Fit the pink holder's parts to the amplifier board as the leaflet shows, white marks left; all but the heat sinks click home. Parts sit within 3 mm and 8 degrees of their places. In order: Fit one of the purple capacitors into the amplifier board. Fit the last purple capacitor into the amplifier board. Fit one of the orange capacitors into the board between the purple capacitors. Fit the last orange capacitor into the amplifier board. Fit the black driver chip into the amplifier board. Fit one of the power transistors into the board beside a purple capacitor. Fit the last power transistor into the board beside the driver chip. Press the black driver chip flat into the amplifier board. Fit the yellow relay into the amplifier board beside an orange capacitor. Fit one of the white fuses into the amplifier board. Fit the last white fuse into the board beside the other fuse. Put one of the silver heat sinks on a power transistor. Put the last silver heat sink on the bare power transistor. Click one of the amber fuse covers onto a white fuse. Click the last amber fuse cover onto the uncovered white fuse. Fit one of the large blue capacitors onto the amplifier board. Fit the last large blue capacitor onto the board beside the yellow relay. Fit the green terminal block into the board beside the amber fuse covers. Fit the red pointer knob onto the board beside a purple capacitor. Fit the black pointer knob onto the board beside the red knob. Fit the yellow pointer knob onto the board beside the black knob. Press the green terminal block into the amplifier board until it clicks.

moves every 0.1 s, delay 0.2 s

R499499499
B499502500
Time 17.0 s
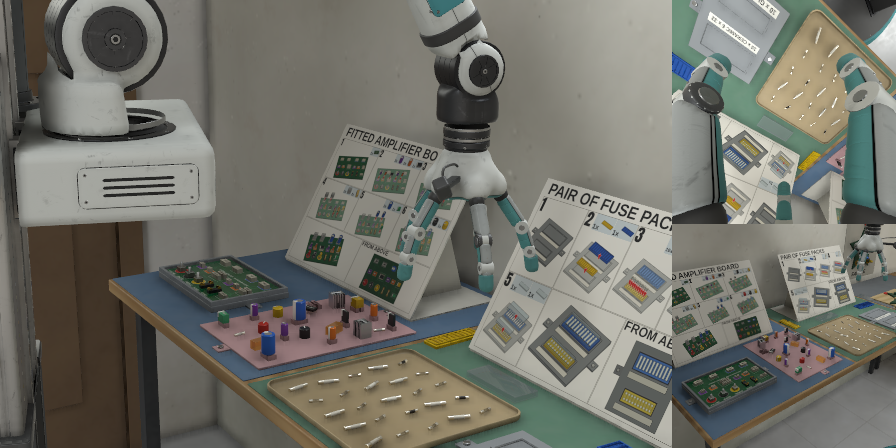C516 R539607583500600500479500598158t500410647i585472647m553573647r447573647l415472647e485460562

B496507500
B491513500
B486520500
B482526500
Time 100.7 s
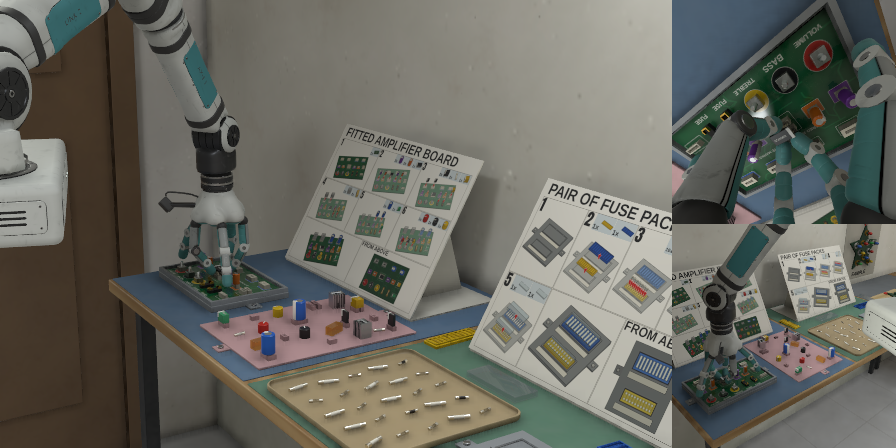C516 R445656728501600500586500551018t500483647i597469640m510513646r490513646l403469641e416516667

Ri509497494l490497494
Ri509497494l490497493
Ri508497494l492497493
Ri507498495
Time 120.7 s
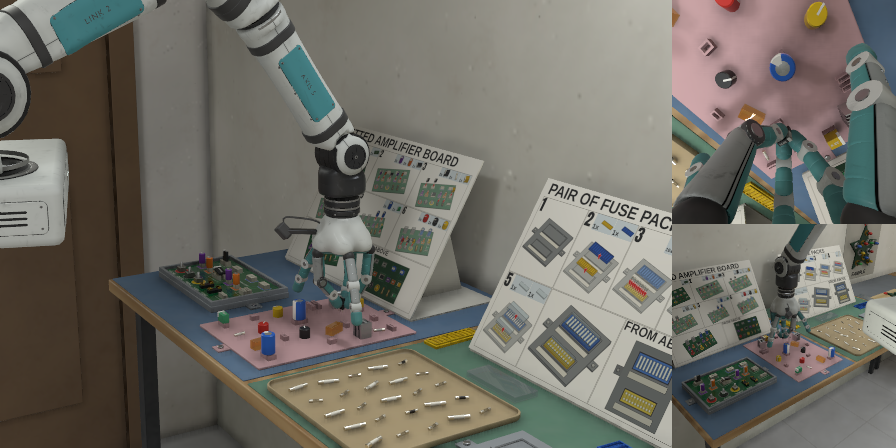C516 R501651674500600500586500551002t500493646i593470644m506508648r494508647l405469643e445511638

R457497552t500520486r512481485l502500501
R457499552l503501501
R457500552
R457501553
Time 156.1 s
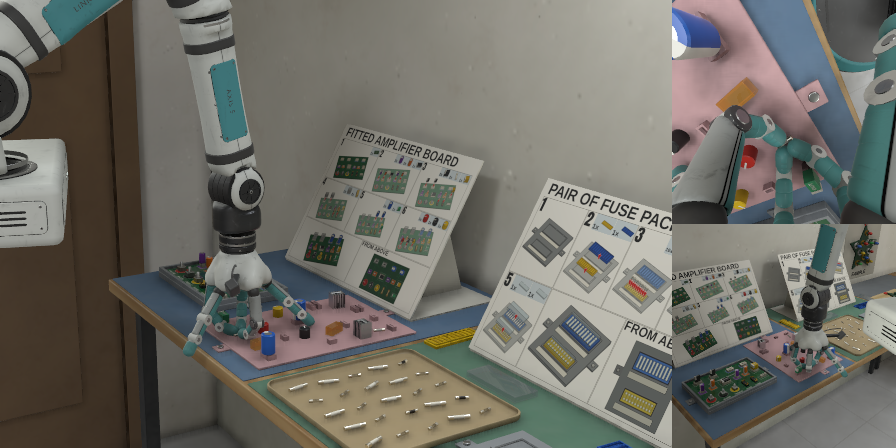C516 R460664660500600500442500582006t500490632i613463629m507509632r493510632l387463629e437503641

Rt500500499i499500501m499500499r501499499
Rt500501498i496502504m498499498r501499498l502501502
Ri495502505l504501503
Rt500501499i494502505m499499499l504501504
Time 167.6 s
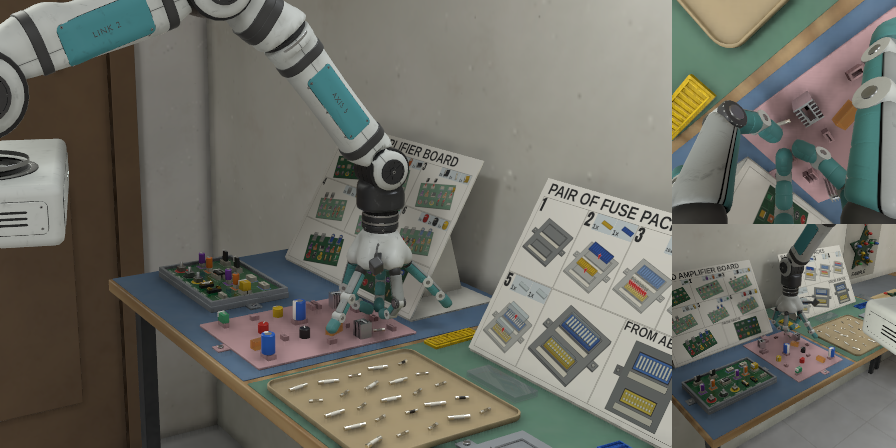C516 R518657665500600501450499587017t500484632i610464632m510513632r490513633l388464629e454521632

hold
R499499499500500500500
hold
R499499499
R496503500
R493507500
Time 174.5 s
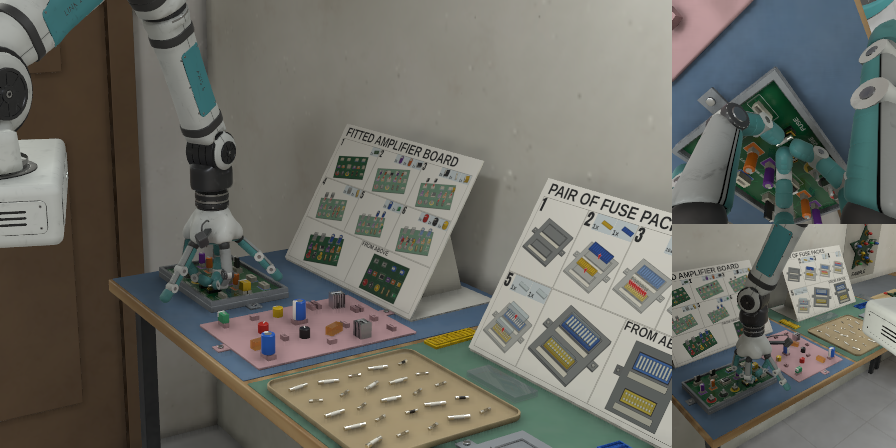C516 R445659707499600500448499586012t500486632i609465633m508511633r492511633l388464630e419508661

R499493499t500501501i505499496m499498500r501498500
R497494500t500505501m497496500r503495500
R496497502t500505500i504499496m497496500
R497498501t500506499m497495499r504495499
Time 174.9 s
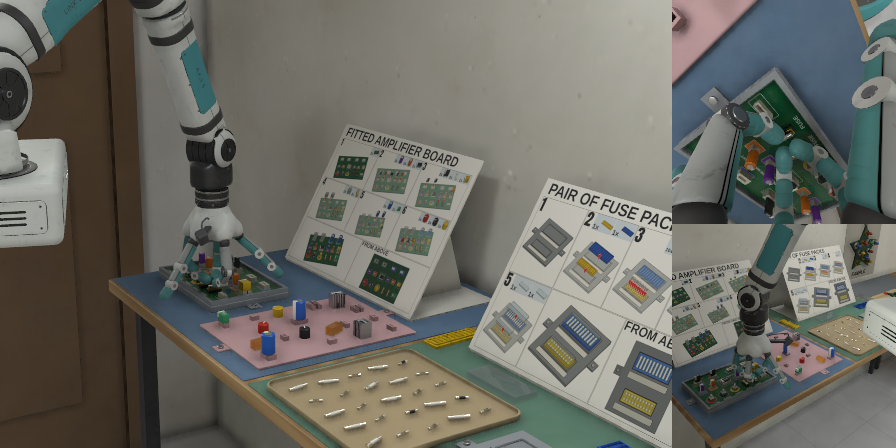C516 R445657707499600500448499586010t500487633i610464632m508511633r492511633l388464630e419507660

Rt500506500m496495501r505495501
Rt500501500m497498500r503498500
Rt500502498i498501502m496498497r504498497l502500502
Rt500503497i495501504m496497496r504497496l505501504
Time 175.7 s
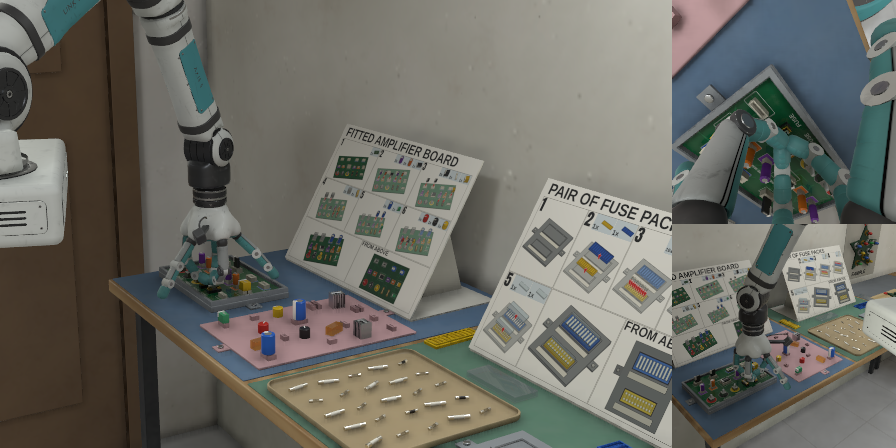C516 R444658707499600500448499586000t500494633i609464633m507506634r494505634l392465634e418507661

R499505499i498501502
hold
R499505498l501500501
hold
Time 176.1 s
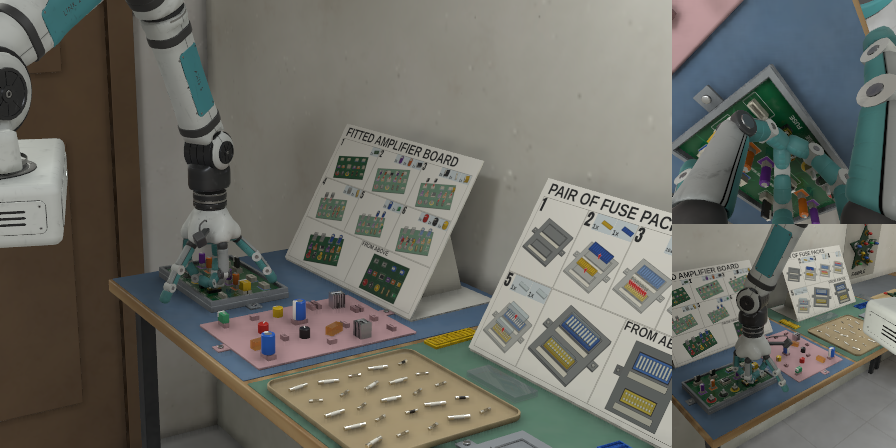C516 R444659708500600501448499586000t500494632i605466636m507505634r494505634l395466636e418509661

R499505498i501500499
hold
R499506498
Ri499500501
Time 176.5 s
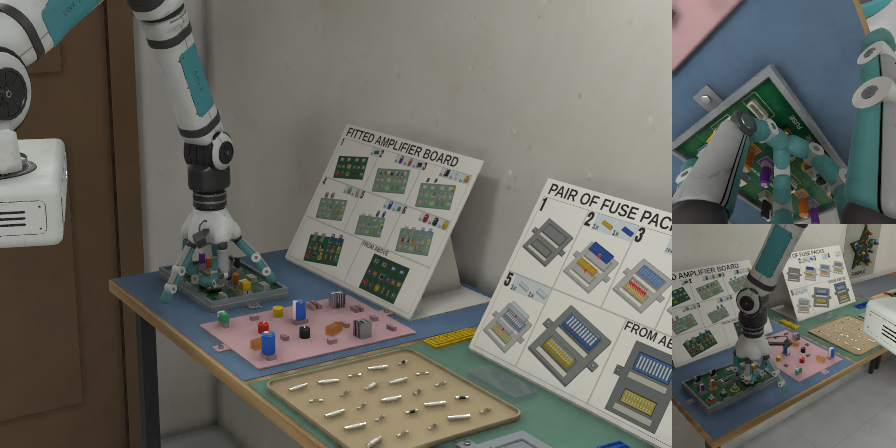C516 R444659708500600501448499586000t500494632i604466636m507505633r494505634l396466637e418509661

hold
hold
R500493499i501500499
R499486498i503499498
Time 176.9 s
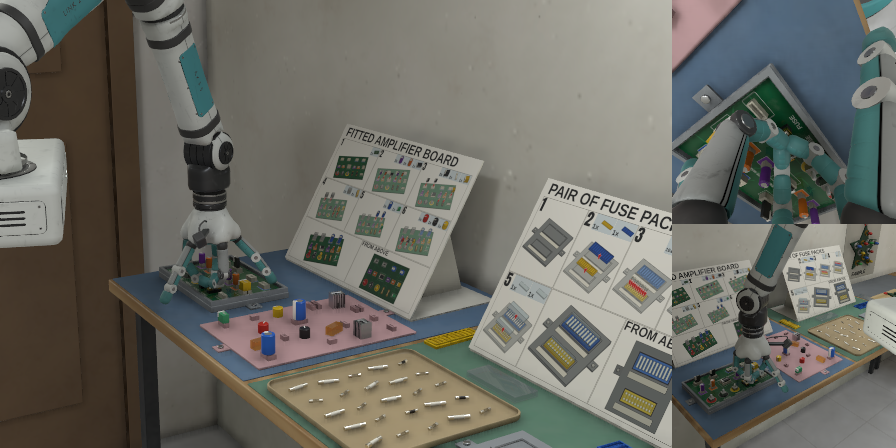C516 R444659708500600501448499586000t500494632i604466637m507505633r494505633l396466637e418509662

R499478498i502499498
R499473498i500500499
R499475498
R499482499i498501501
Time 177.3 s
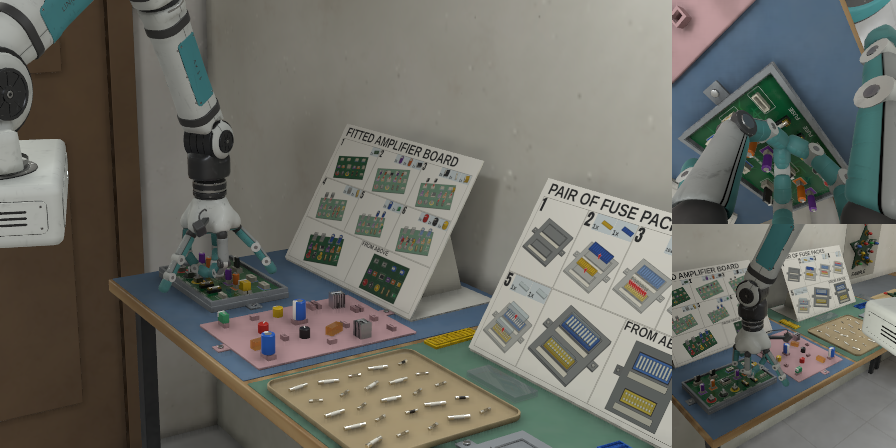C516 R444652708500600501448499586000t500494633i606466635m507506634r494505635l396466637e417505659

R500490499
hold
R499499499
hold
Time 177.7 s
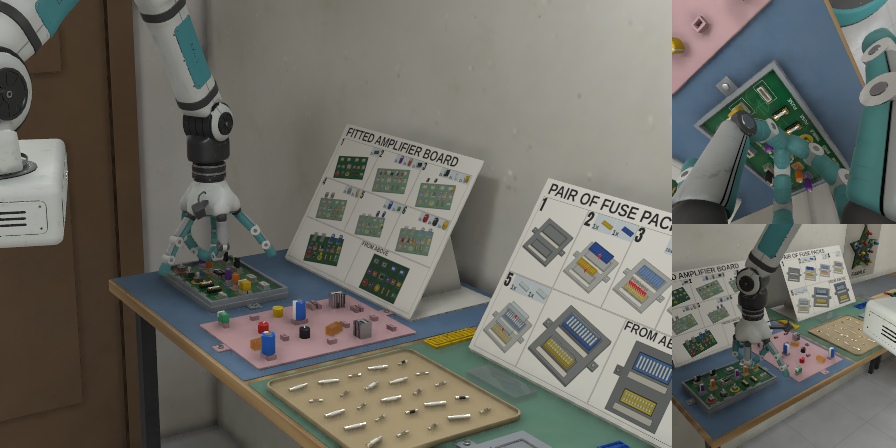C516 R444646707500600501448499586000t500494633i604466636m507506634r494505635l396466637e415500656

Rt500502499m496498498r504498498
Rt500492506i501499499m502505504r499505504l499500499
Rt500466517i504498497m514523514r486523514l496499497
Rt500439517i507497494m530544516r470544516l493498494
Rt500437509i508498494m538554509r461554509l492497493
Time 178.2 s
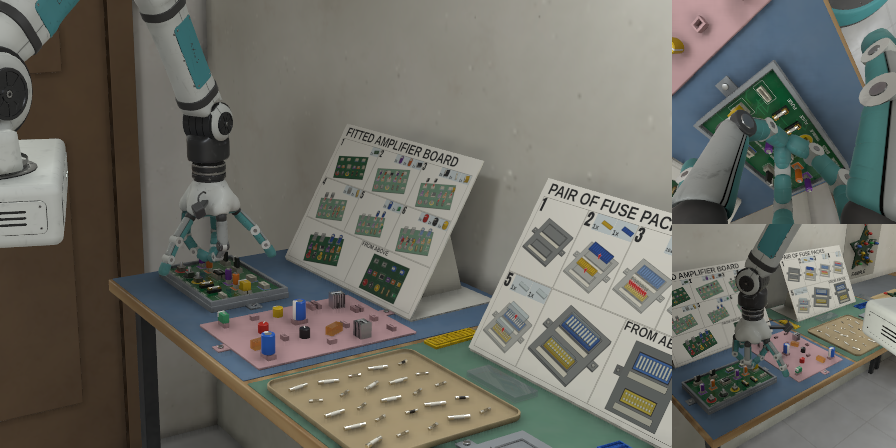C516 R444646707499600500448499586005t500490637i604466636m508508637r493508637l396466636e415500656

Rt500456500i505499496m530541501r472539502
Rt500473495i503499498m517524496r483523496
Rt500485495m510514495r489515495
Rt500492497
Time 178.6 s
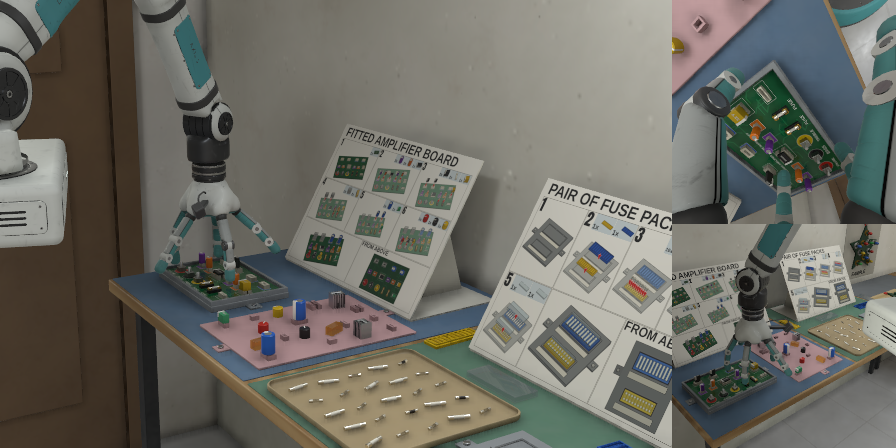C516 R444646707499600500448499586138t500421651i612464630m545562650r456561651l388464630e415500656

hold
Rt500506500m499499499r500500499
R500499499t500513500m497495500r503496500
R502499498500501499500t500513500m495493500r505493500
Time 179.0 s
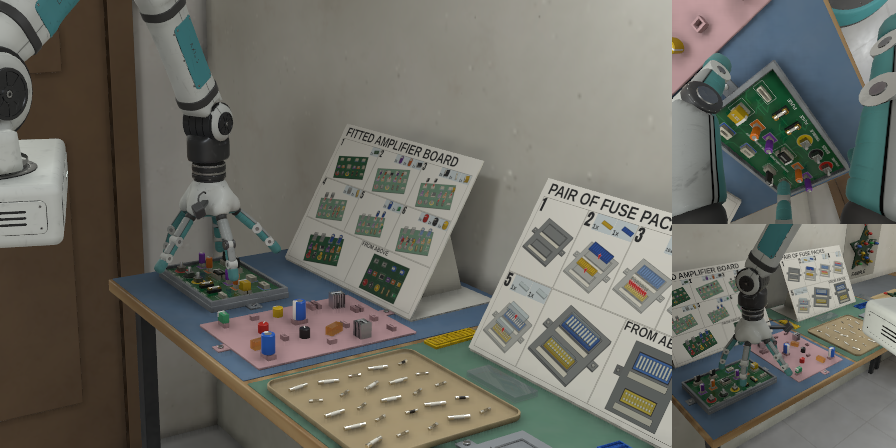C516 R444646707499600500448499586158t500410647i613463629m552572647r447572647l388463629e415500656

R505499497500504499500t500509499m494492500r506492499
R507499497500507500500t500506500m494492500r506492500
R510499497500510500500t500504500m494492500r506492500
R513499496500512500500t500504500m493491500r506491500
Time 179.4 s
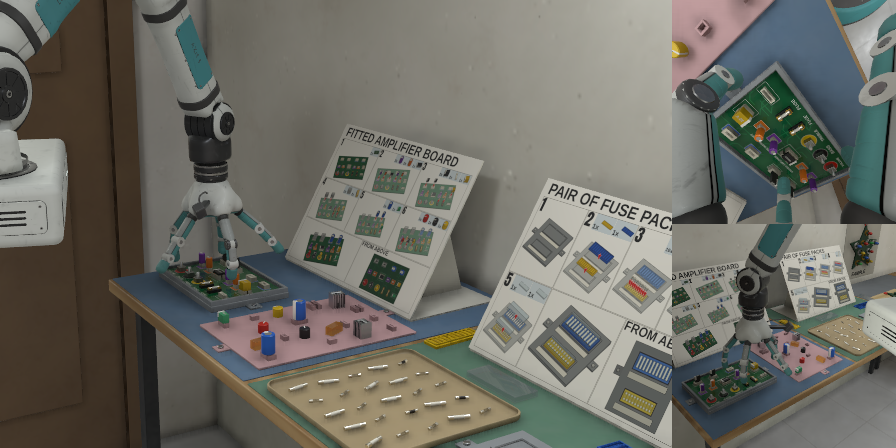C516 R445646707500600500452500588138t500425647i613463629m546563647r454563647l388463629e416500656

R514498495500513500500t500505500m493491500r507491500
R514499495500513500500t500506500m493491500r507491500
R513499495500512500500t500507500m493491500r507491500
R513499496500512500500t500507500m493490500r507491500
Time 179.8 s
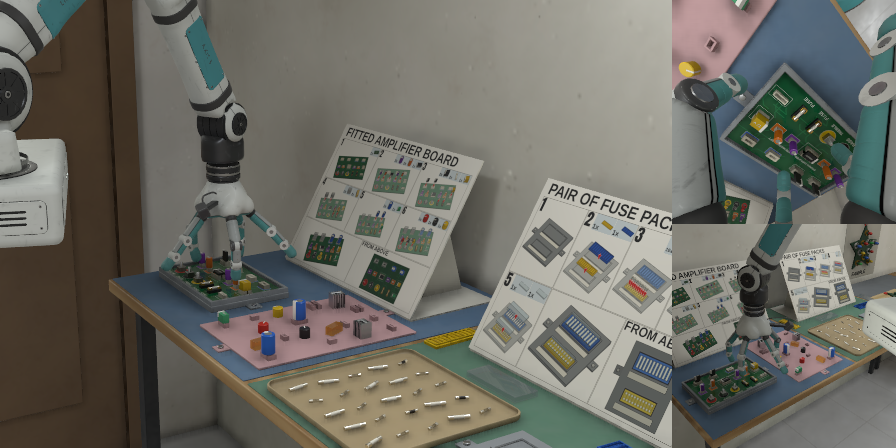C516 R451646706500600500468500595117t500431647i613463629m538552647r461553647l388463629e419500655

R513499496500512499500t500507500m493490500r507491500
R514499495500512499500t500508500m493490500r507491500
R514499495500512500500t500508500m493491500r507491500
R513499495500512500500t500509500m493491500r507490500
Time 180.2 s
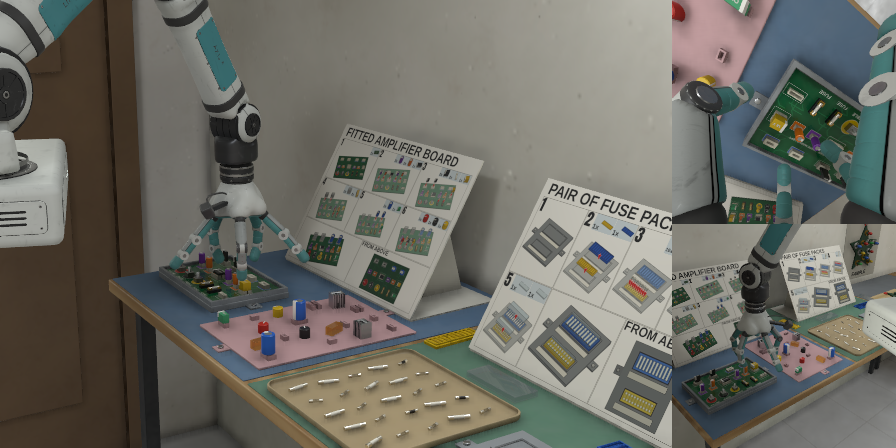C516 R457646704500600500486500599093t500440647i613463629m530541647r469543647l388463629e422501654

R513498496500513500500t500509500m493490500r507490500
R513498496501513500500t500510500m493490500r507490500
R514499495501512499500t500511500m493490500r507490500
R514499495500512499500t500511500m497495500r506491500
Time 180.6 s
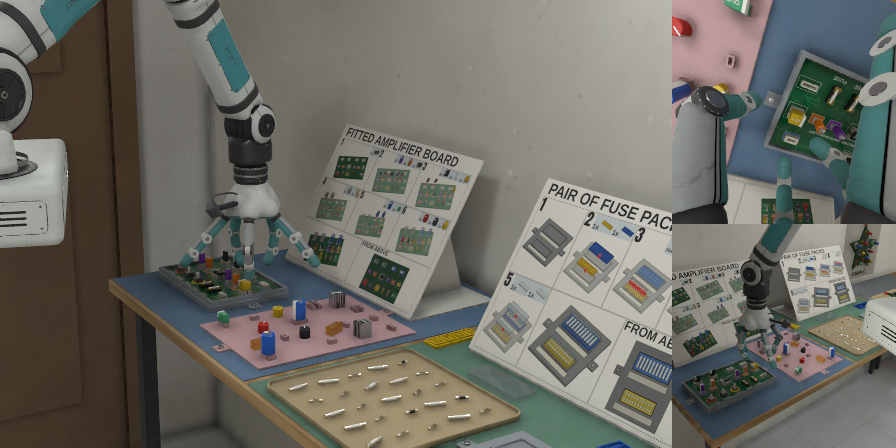C516 R463646702500600500505500600067t500451647i613463629m522530647r478531647l388463629e425503653

R513499496500512500500t500511500m497495500r503495500
R513499496500512500500t500511500m498497500r502496500
R514499495500512500500t500511500
R514498495500512500500t500503499i499501501m497497499r503497499l501501501
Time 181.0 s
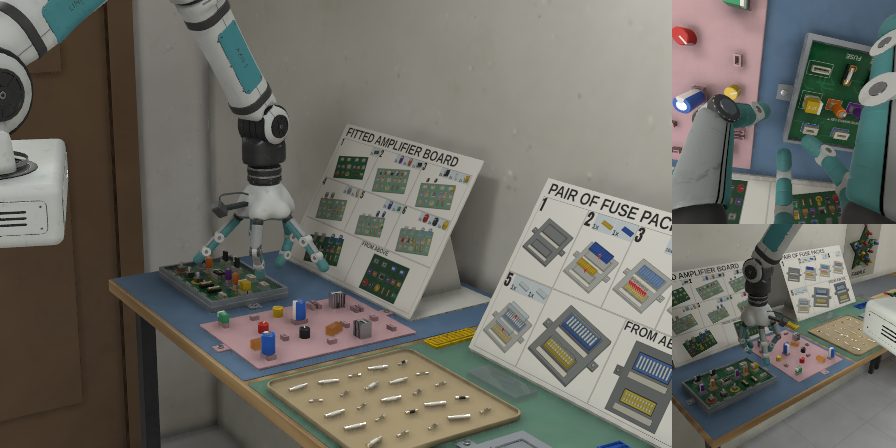C516 R469646701500600500524500597044t500465647i613463629m517523647r484522647l388463629e428504651

R513499495500513500500t500502499i497501502l503501503
R513499496500513499500t500501500i500500499m500499500r500500499l499500500
R514499496500512499500t500503500m501501500r499501500
R514499495500512500500
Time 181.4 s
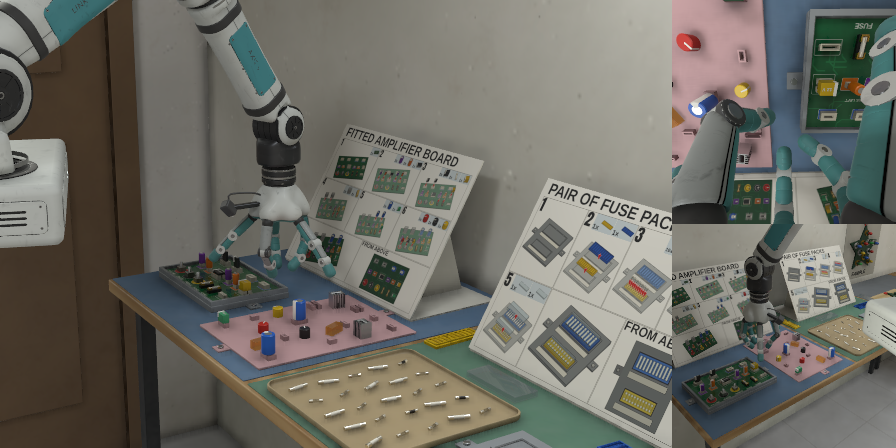C516 R476646699500600500542500591035t500472646i610464631m514520646r486519646l389464630e431505650

R514499495500512500500i501500500
R513499496500512500500i501500500
R513500496500512500500
R514501495500512499500
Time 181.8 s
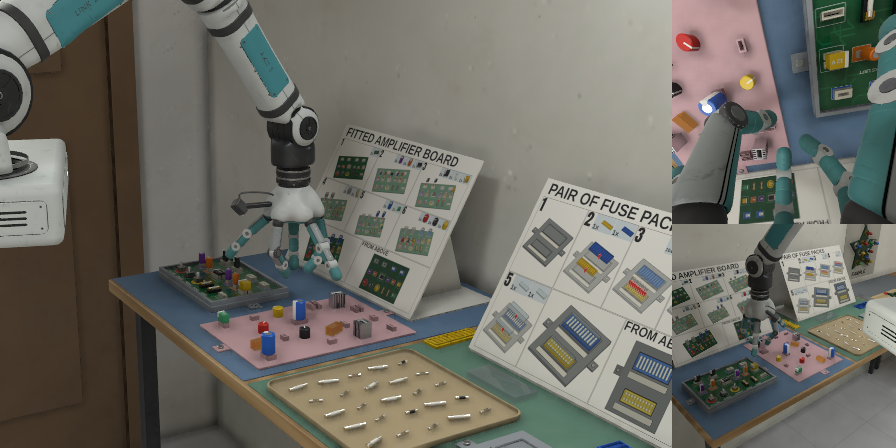C516 R482646697500600500558500582035t500474646i613463629m515521646r485520646l387463629e433507649

R513502495500513499500
R513502496501513500500
R514502495501512500500
R514502495500512500500
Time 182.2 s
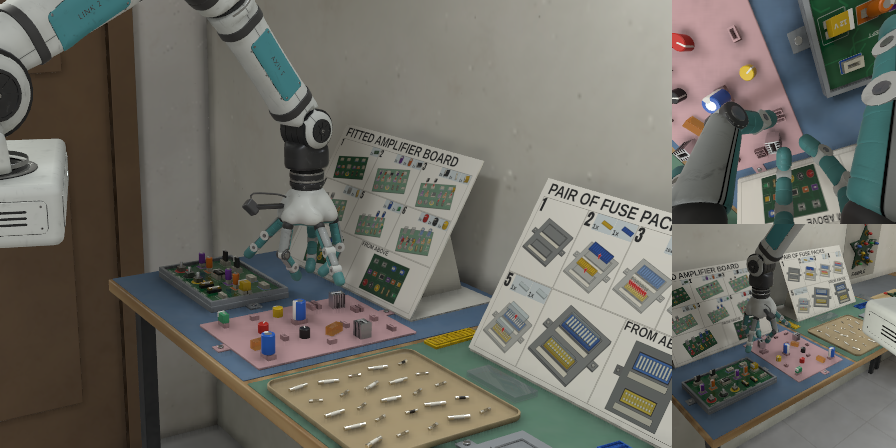C516 R488647696501600500572500569035t500474646i613463629m515521646r485520646l387463629e436510648

R513502495500512500500
R513502496500512499500
R513502495500512499500
R513502496500512500500
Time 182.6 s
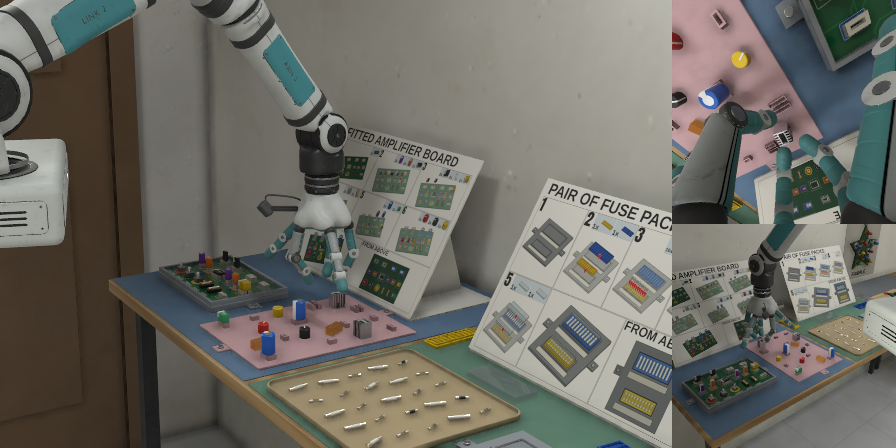C516 R494649694500600500584500555035t500474646i613463629m515521646r485520646l387463629e440513647

R511500496500510500500
R509499497500508500500
R505499497500505500500
hold
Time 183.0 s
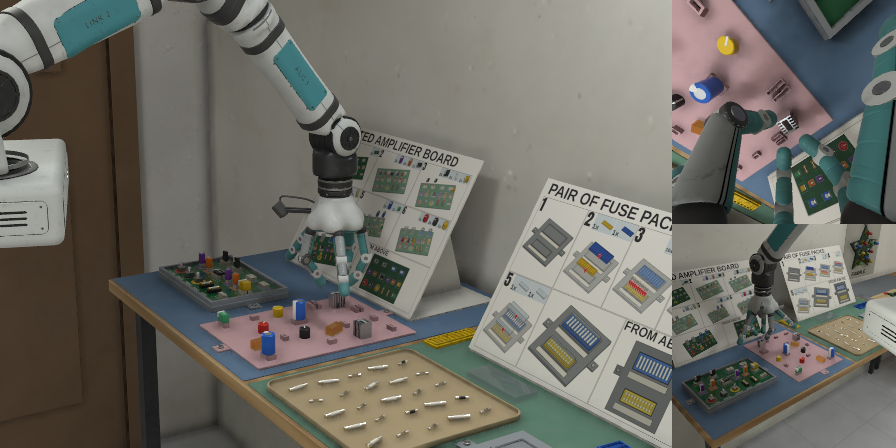C516 R500649693500600499591500540035t500474646i613463629m515521646r485520646l387463629e442516646

hold
R499500500
R499504502501501500500
R500508504501502500500
R500512503
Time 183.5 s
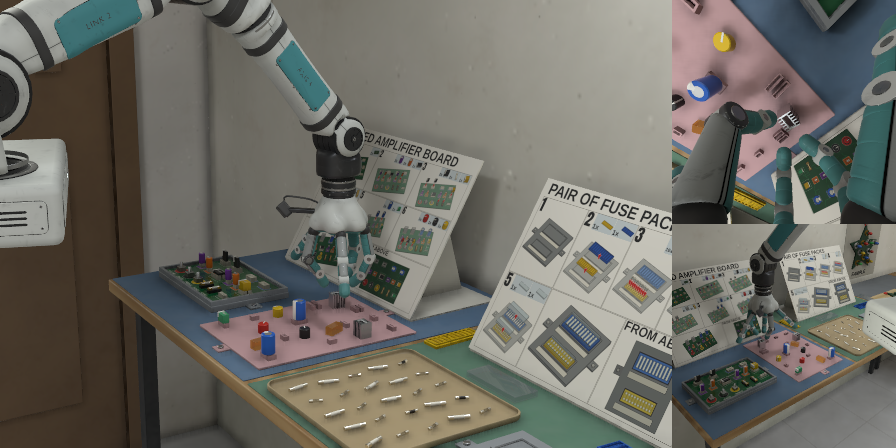C516 R501650692500600499593500538035t500474646i613463629m515521646r485520646l387463629e443517646

R499514501
R499511500
R499507499
R499503499
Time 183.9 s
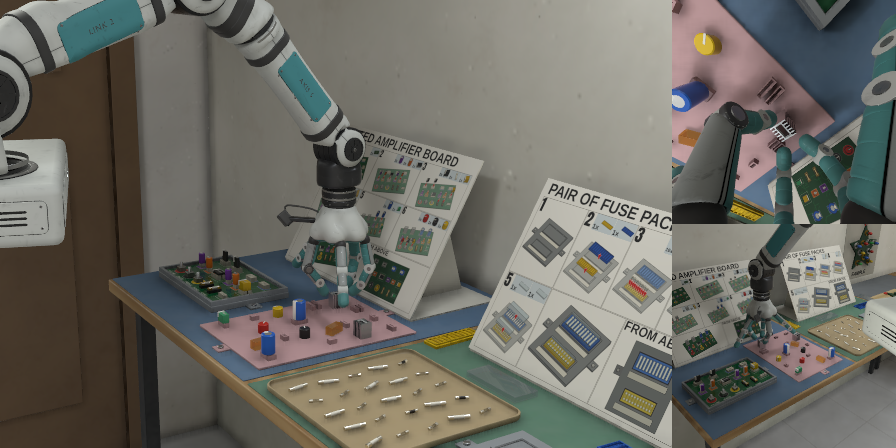C516 R501655694500600500593500536035t500474646i613463629m515521646r485520646l387463629e444521647

hold
R500499499
Rt500503500m498497500r502497500
Rt500504500m497496500r503496500
R499499499t500504500
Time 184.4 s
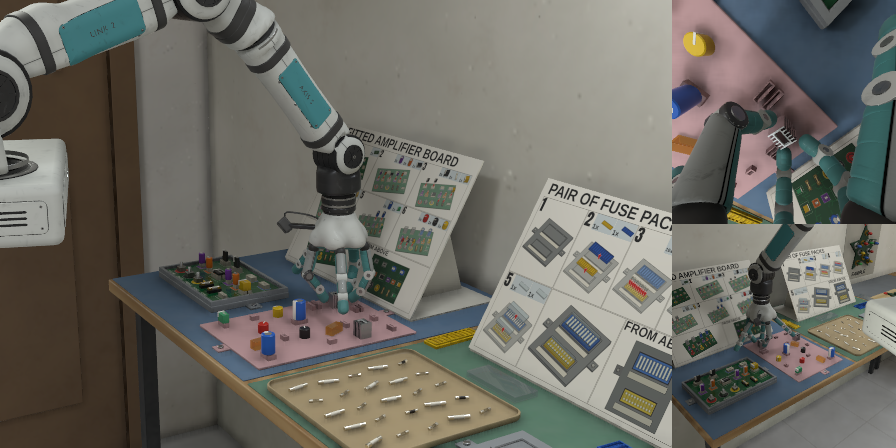C516 R501657694500600500593500536035t500474646i613463629m515521646r485520646l387463629e445522648

Rt500504500m497496500r503496500
Rt500504500m497496500r503496500
Rt500504500m497496500r503496500
Rt500501499m499498499r501498499
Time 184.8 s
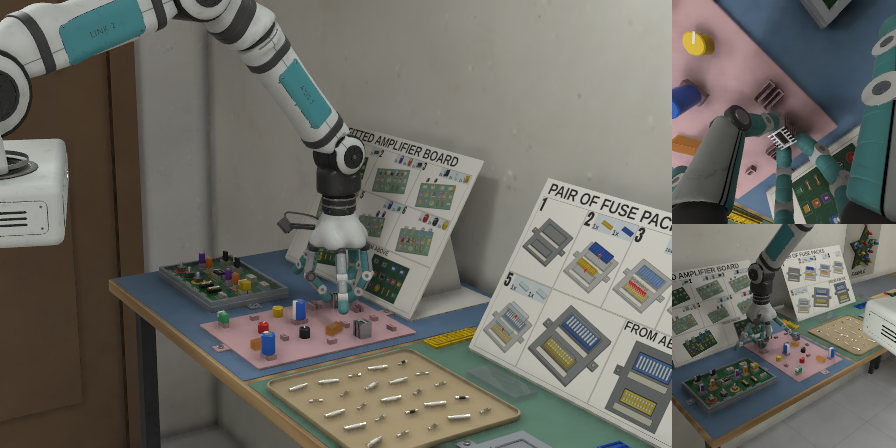C516 R501657694500600500593500536026t500479646i613463629m512517647r488517647l387463629e445523648

Rt500506497i497501503m497496497r503495497l503501502
Rt500510495i494502505m495493495r505493495l506502505
Rt500511494i494502505m495492495r505492495l506502505
Rt500511494i494502505l506502505
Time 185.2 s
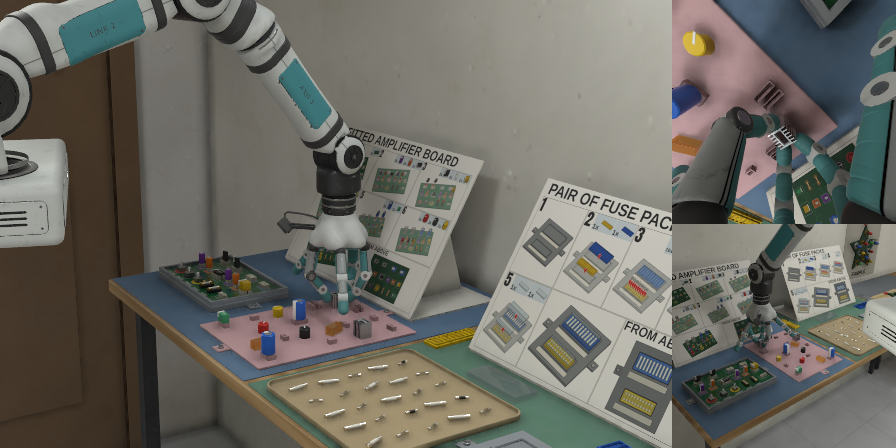C516 R501657694500600500593500536022t500480647i612464630m511515646r489515647l389464630e445523648

Ri494502505r504492496l506502505
Ri494502505l506502505
Ri494502504m497492496l506502504
Ri494502504r503491496l506502504
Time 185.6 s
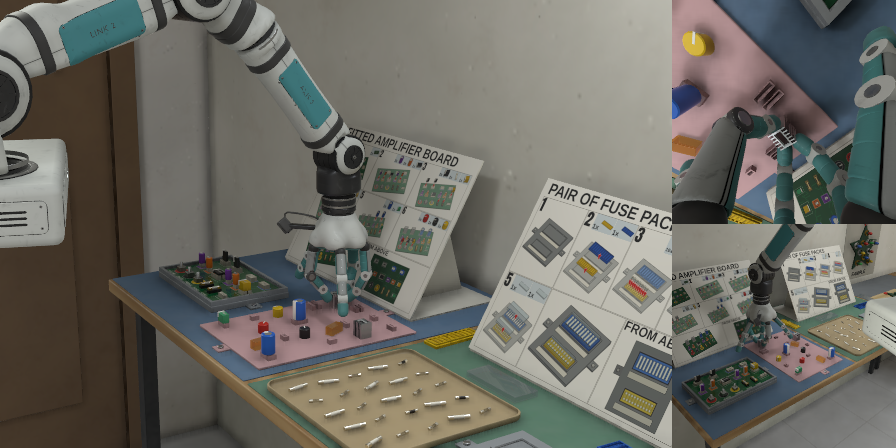C516 R501657694500600500593500536021t500481646i604466637m510515646r490515646l396466636e445523648

Rl507502504
Ri495502503l507502504
R498498500500501500500m497491496l507502504
R496494502500503500500
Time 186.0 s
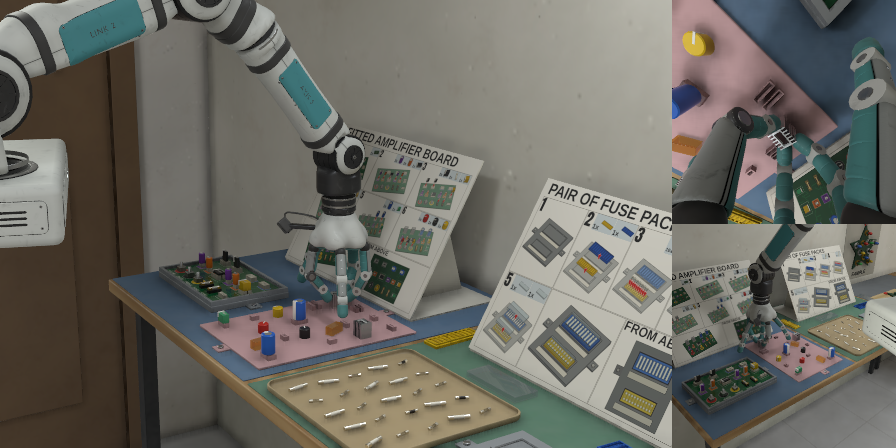C516 R501657694500600500593500536021t500481646i598468641m510515646r490515646l403469641e445523648

R488486509501508500500i497501502l504501502
R477477520501516500500
R465474532500525500500
R456477540499532500500
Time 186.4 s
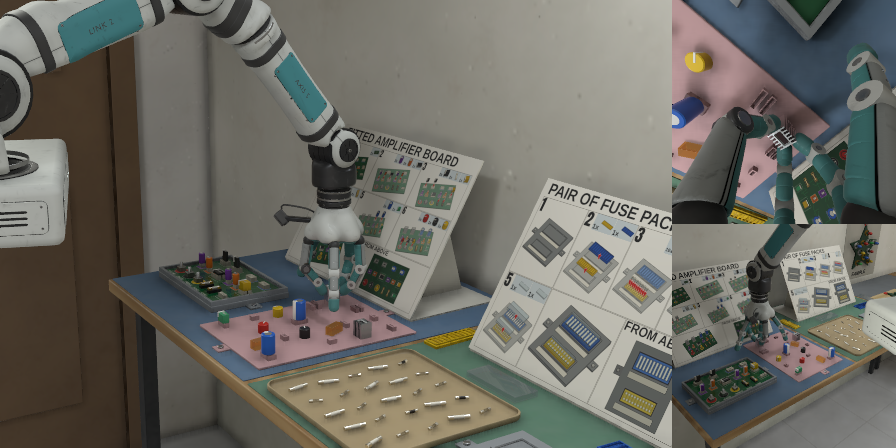C516 R497654697500600501596500527021t500480646i594470643m510514646r490515646l409470645e443520648

R451485545500536500500
R449493546500537500500i501499499m498491496r502491496
R449497546501537500500
R449499546501537501500
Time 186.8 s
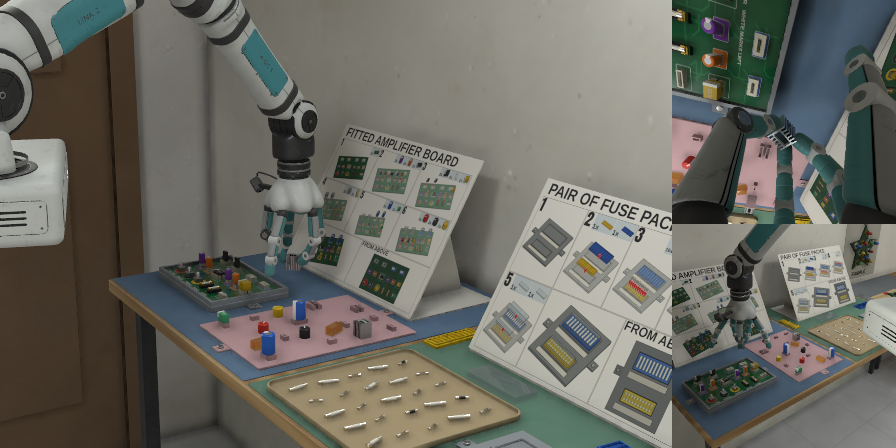C516 R478646716501600500598499479020t500480646i593470644m510514646r490514646l410471645e432514655

R451499544501536501500i499501500
R453500543501535500500
R460500536501529500500i497501501r502491496
R471502525500521501500
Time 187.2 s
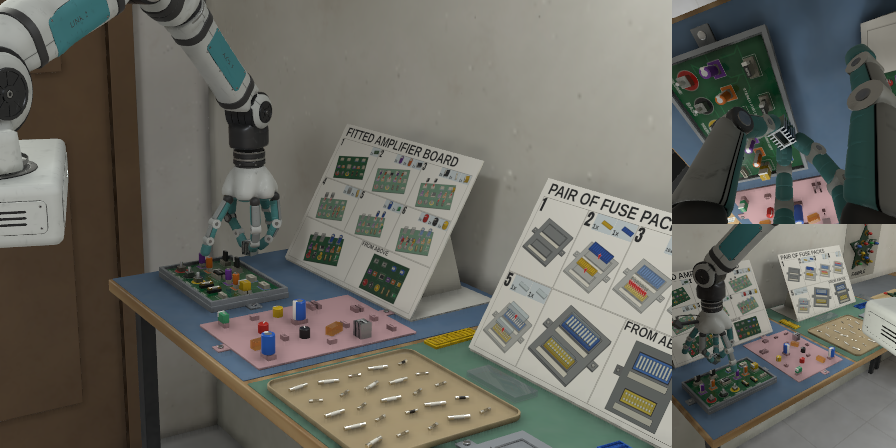C516 R457646736500600500573500431021t500480646i592470644m510514646r490514646l410471645e421518665

R484502513500512501500
R493501505501505500500
hold
hold
